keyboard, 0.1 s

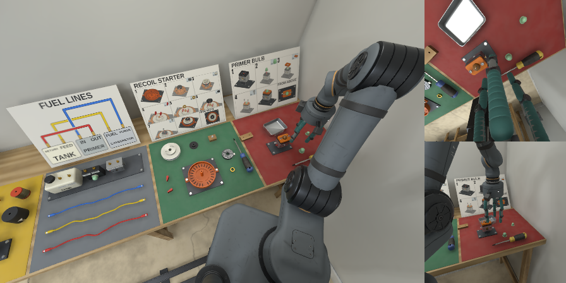R 397 656 448, 1 100 0, 88 -1 48, 64. Camera 772, 0 84 54, 100 0 0

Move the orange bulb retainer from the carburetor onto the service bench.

> a12 r2 w2 q5
